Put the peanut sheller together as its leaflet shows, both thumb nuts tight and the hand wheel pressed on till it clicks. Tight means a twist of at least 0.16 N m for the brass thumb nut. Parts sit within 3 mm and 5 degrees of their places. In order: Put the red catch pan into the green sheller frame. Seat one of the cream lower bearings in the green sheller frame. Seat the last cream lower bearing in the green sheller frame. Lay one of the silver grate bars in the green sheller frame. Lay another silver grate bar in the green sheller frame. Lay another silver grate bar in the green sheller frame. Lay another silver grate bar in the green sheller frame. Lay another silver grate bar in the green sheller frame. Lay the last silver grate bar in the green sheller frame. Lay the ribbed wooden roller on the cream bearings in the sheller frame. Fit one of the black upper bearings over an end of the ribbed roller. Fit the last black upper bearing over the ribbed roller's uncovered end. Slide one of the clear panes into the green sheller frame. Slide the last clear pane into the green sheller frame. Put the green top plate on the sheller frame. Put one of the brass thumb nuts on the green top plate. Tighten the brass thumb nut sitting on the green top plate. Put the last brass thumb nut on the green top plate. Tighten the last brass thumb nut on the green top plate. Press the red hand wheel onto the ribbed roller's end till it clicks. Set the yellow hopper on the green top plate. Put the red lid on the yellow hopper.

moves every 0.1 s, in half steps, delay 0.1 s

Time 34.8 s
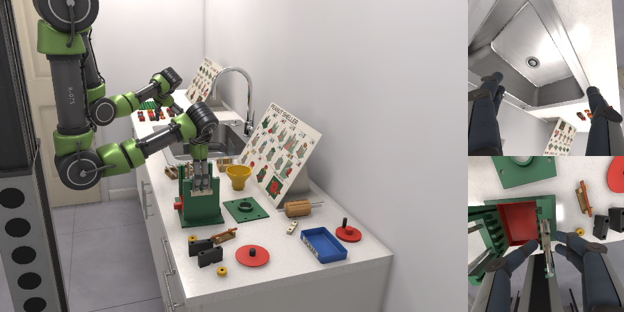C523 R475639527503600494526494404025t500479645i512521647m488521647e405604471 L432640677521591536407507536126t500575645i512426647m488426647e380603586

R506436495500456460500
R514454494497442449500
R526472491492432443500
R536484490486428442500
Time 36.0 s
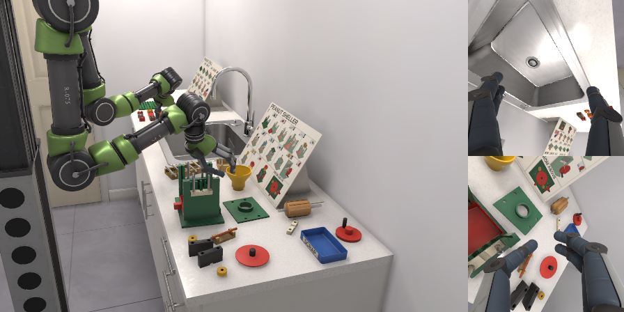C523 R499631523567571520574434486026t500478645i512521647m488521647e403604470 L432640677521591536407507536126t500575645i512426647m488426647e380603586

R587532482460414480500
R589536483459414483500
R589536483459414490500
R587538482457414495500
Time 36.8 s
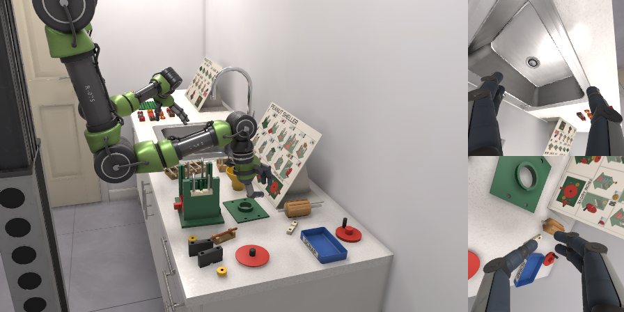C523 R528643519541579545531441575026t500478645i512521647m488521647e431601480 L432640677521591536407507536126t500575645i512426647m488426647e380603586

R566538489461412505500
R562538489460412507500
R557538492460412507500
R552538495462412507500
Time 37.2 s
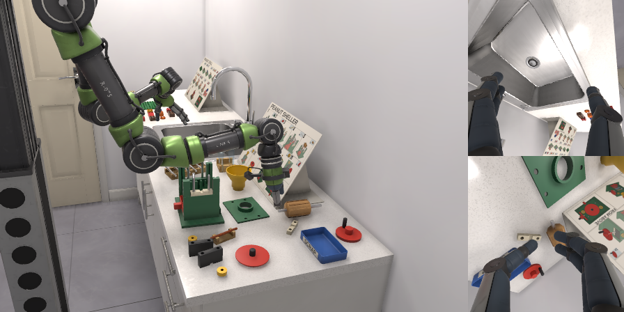C523 R539651517516590541490460591026t500478645i512521647m488521647e447595485 L432640677521591536407507536126t500575645i512426647m488426647e380603586

R545538495462412507500
R539536497463412504500
R530536497463412499500
R523536499464412493500
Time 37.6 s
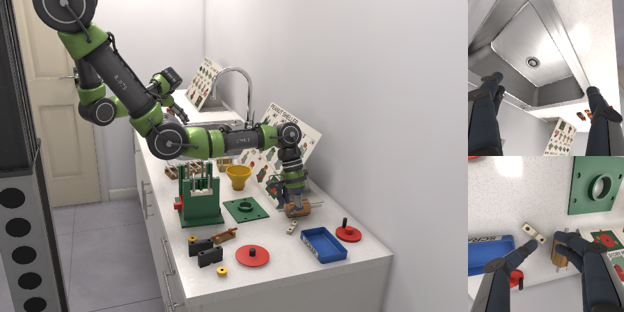C523 R546657516495597524446477581026t500478645i512521647m488521647e458588490 L432641677521591536407507536126t500575645i512426647m488426647e380603586

R515536500469416486500
R508532500476426484500
R502520499485450487500
R500510500492474491500
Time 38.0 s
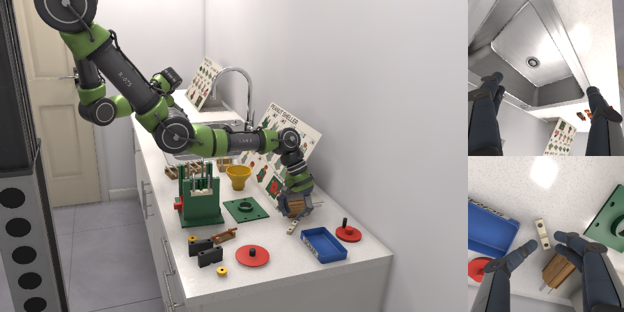C523 R549663516495600504414493551026t500478645i512521647m488521647e457588492 L432641677521591536407507536126t500575645i512426647m488426647e380603586

hold
hold
hold
hold
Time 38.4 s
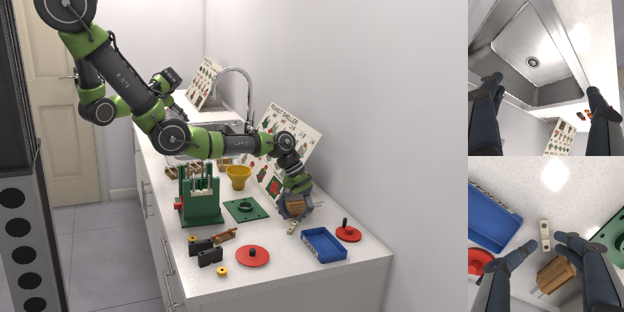C523 R549664516497600501411497545026t500478645i512521647m488521647e457589492 L432640677521591536407507536126t500575645i512426647m488426647e380603586

R497520495
R497540495502502501500
R497552495
R499548498
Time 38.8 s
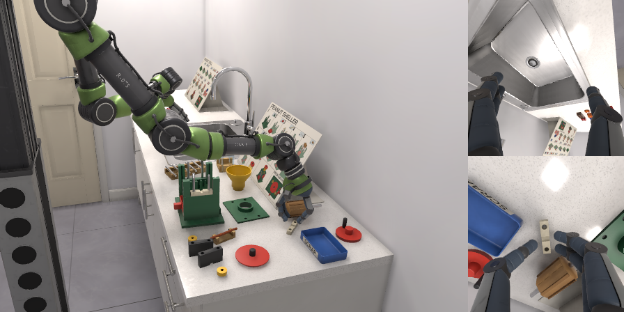C523 R549668516497600502411496545026t500478645i512521647m488521647e458588492 L432640677521591536407507536126t500575645i512426647m488426647e380603586

R497532497
R497516497
hold
hold
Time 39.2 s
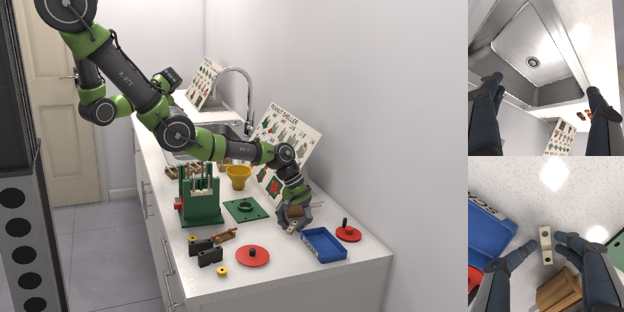C523 R549674515497600502411496546026t500478645i512521647m488521647e460587493 L432641677521591536407507536126t500575645i512426647m488426647e380603586

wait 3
R499500498
hold
Rt500499501
hold
hold
Rt500505500i500495500m500494500
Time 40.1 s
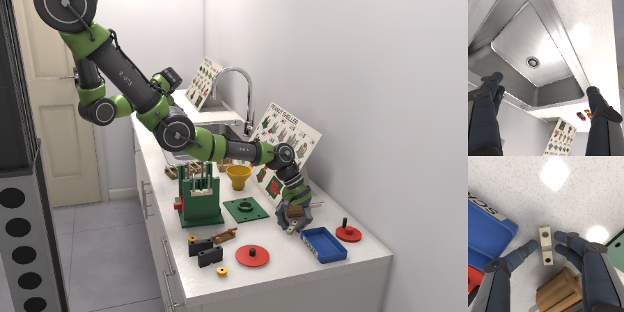C523 R549673515497600502411496546025t500479646i512521647m488521647e460587493 L432641677521591536407507536126t500575645i512426647m488426647e380603586

R498502499
Rt500506500i500495500m500494500
Rt500505500i500495500m500494500
Rt500505500i500495500m500494500
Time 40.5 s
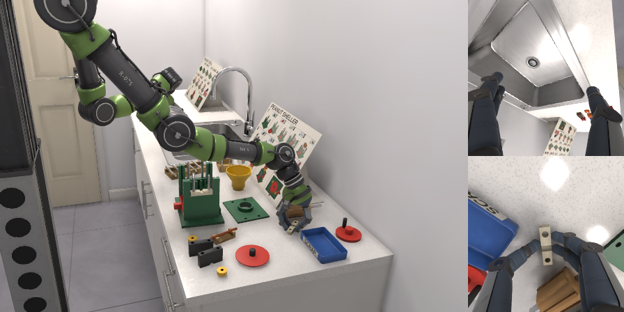C523 R550673515497600502411497546015t500484646i512516647m488515647e460586493 L432640677521591536407507536126t500575645i512426647m488426647e380603586

Rt500501500i500494500m500499500
R496502499t500508496i500494497m500494497
Rt500516493i500489495m500488495
Rt500522489i500485493m500483492
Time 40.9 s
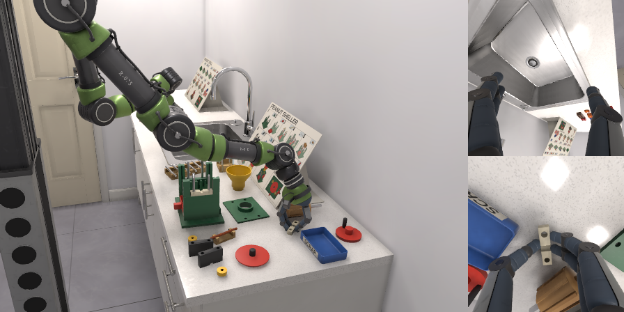C523 R549674515497600502411496546011t500485645i512513647m488513647e460586493 L432641677521591536407507536126t500575645i512426647m488426647e380603586

R498496499500504500500i500485493
R496478499504514501500
R496458499510528501500t500519491i500484493
R492440500519548499500
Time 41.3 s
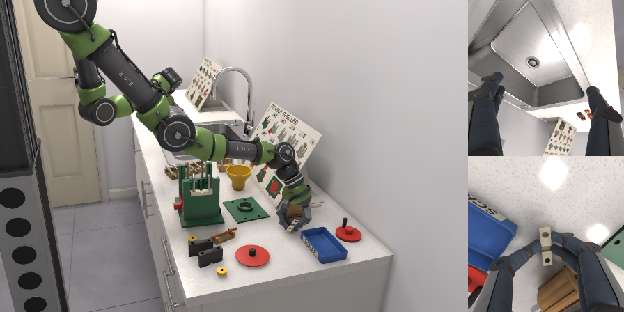C523 R549671516497600504414495551010t500486644i512513646m488513647e459587493 L432641677521591536407507536126t500575645i512426647m488426647e380603586

R485434502528568498500
R475432505535582496500
R469434507539586495500
R461438511542588494500
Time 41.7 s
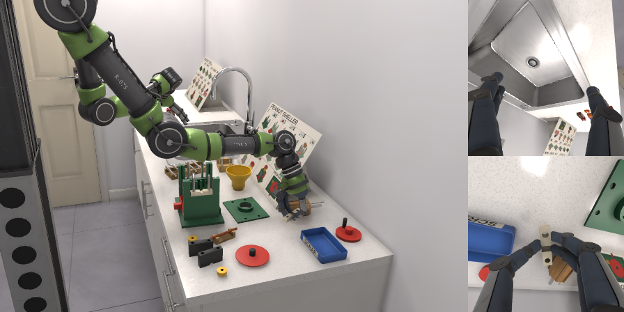C523 R547660517505597522442485580010t500486644i512513646m488513647e453591489 L432640677521591536407507536126t500575645i512426647m488426647e380603586

R454440513544588494500
R446442519544588492500
R441444522544586492500
R435444528544586494500
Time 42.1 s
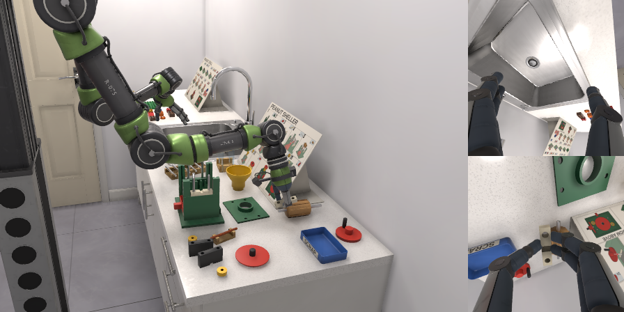C523 R539651520525589538485465592010t500486644i512513646m488513647e441597485 L432640677521591536407507536126t500575645i512426647m488426647e380603586

R428446530545586495500
R423448535545586497500
R416450537547586497500
R410450542546586499500
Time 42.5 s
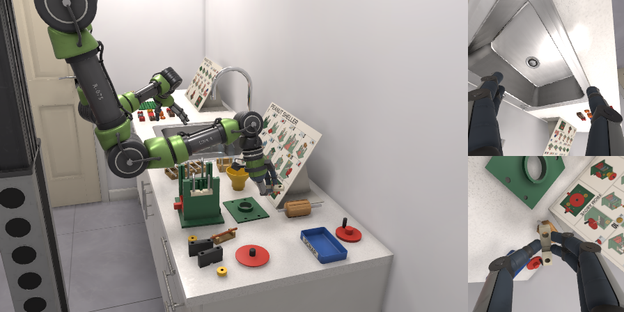C523 R528642526548578541527442577010t500486644i512513646m488513647e428602482 L432640677521591536407507536126t500575645i512426647m488426647e380603586

R405452544548586502500
R400456547548584506500
R398458548550584509500
R396462552548582514500
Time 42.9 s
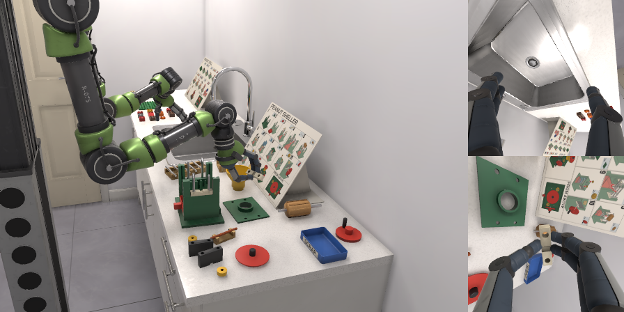C523 R512634534565568533557427538010t500486644i512513646m488513647e415604477 L432641677521591536407507536126t500575645i512426647m488426647e380603586

R396464552548582521500
R401468551546582527500
R403472550545582532500
R408476547541580536500
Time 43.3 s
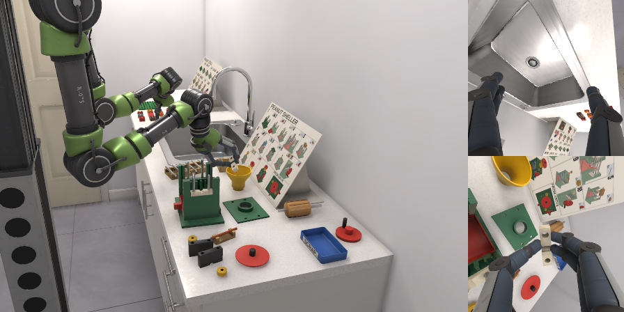C523 R496628542569570518572432487010t500486644i512513646m488513647e410604474 L432641677521591536407507536126t500575645i512426647m488426647e380603586

R413478547540580541500
R420484543536578546500
R427486541533578550500
R435492535527578554500
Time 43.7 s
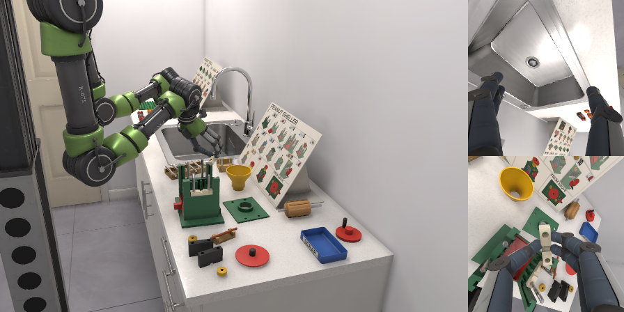C523 R484626548558581507571454447010t500486644i512513646m488513647e410604475 L432641677521591536407507536126t500575645i512426647m488426647e380603586

R443496531522578557500
R453502525516576559500
R462506522511574560500
R474510515506568556500
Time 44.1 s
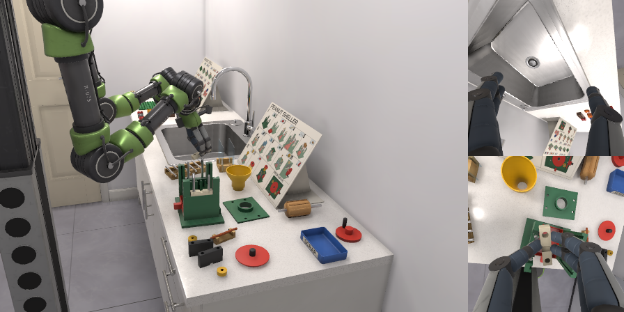C523 R473626554526597496547484413010t500486644i512513646m488513647e415604481 L432641677521591536407507536126t500575645i512426647m488426647e380603586

R485512508501558551500
R493508504500540534500
hold
hold
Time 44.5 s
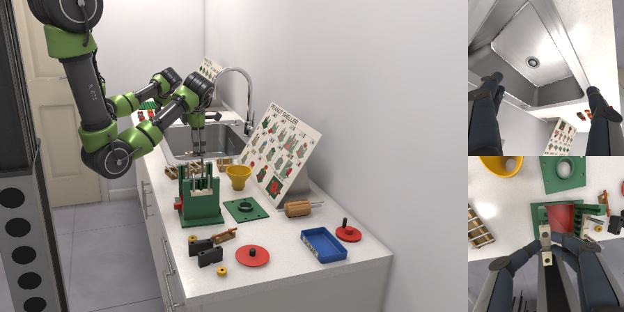C523 R471628555502600493525493403010t500486644i512513646m488513647e419603484 L432641677521591536407507536126t500575645i512426647m488426647e380603586

Rt500518492i500483492m500483492
hold
hold
R499504496502498501500
R499508496502496501500
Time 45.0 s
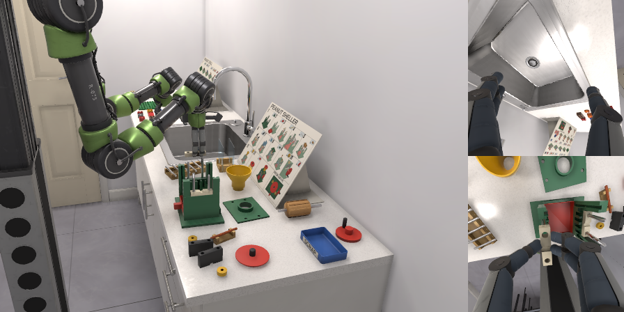C523 R471628555502600493524493403010t500486644i512513646m488513646e419603484 L432641677521591536407507536126t500575645i512426647m488426647e380603586

R497512497
R497512497
R497512497
R499510498
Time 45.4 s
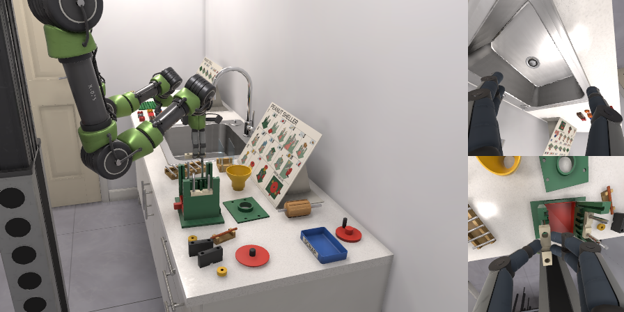C523 R471630555501600494525494403010t500486644i512513646m488513646e418603483 L432641677521591536407507536126t500575645i512426647m488426647e380603586

R499510498
R499508498
R499506498
hold
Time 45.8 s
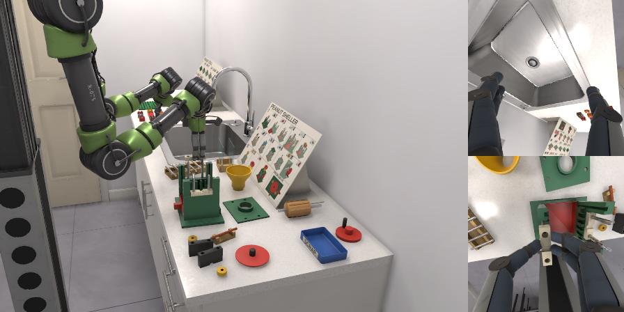C523 R471631555501600494526494404010t500486644i512513646m488513646e418603483 L432641677521591536407507536126t500575645i512426647m488426647e380603586

hold
hold
R499518498
R499538498
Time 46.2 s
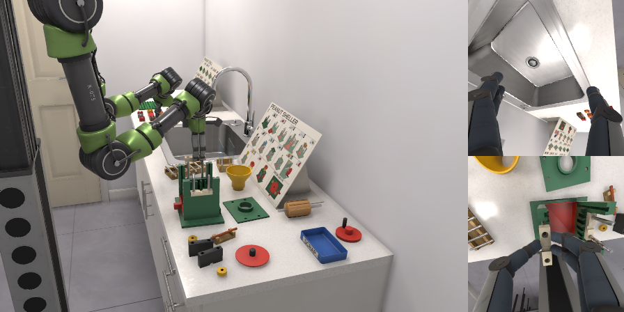C523 R471632555501600494526494404010t500486644i512513646m488513646e417603482 L432641677521591536407507536126t500575645i512426647m488426647e380603586

R499556498
R499562498
R499564498
R499560498500500500500
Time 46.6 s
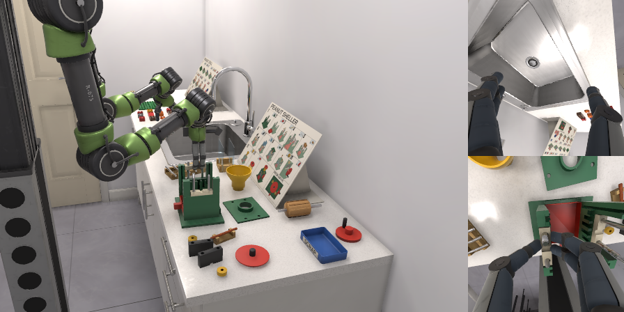C523 R471641555501600494525494403010t500486644i512513646m488513646e416603481 L432641677521591536407507536126t500575645i512426647m488426647e380603586

R499550498
R497536497
R497520497
hold
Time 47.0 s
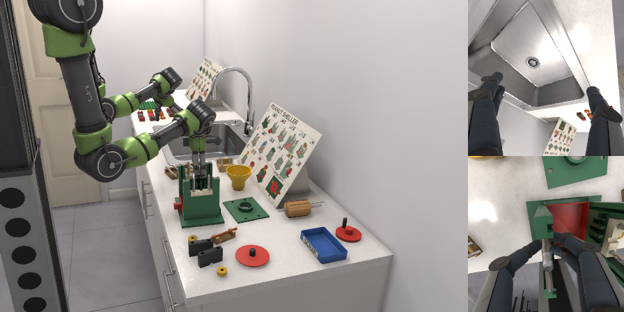C523 R471649555501600494526494404010t500486644i512513646m488513646e415604480 L432641677521591536407507536126t500575645i512426647m488426647e380603586

R499502498
hold
hold
Rt500509497i500491497m500491497 L499494489502518507500t500491500i500509500m500509500
Rt500501500i500499500m500499500 L500490479504536516500t500488500i500512500m500512500
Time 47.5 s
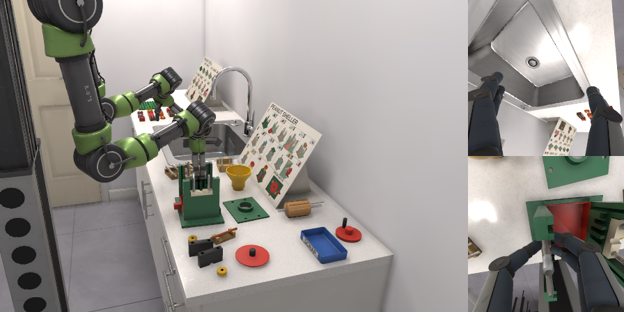C523 R471649555501600494526494404010t500486645i512513646m488513646e415604480 L432640677521591536408507538126t500573646i512428647m488428647e380603586

Rt500499500i500501500m500501500 L503492455506558523500t500489500i500511500m500511500
Rt500497500i500503500m500503500 L508498431506572529500t500489499i500511499m500511499
Rt500497500i500503500m500503500 L509508409507584531500t500489500i500511500m500511500
R499498498t500496500i500504500m500504500 L511514395507588531500t500489500i500511500m500511500
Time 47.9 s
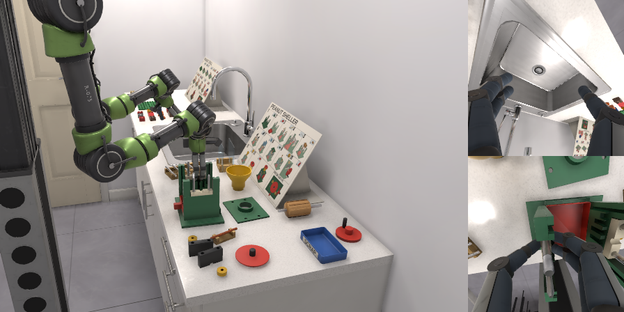C523 R471650555501600494526494404017t500483645i512516647m488516647e415604480 L433640667520593531428492569096t500557646i512444647m488444647e373604578

R499480498m500504500 L511522382508590530500t500488500i500512500m500512500
R499458498i500503500 L512526378508592528500t500488500i500512500m500512500
R498436499t500499500m500502500 L513532374506592527500t500489500i500512500m500512500
R501418498500502500500t500499500 L514534372505594525500t500488500i500512500m500512500
